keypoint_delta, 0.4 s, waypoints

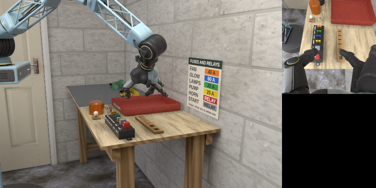R -11 237 1114, -20 77 61, 94 -3 35, 71, tips 0 -49 176, 30 125 157, 0 46 178, -30 125 157. Base. Camera 434, 0 21 98, 100 0 0

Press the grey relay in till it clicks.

done
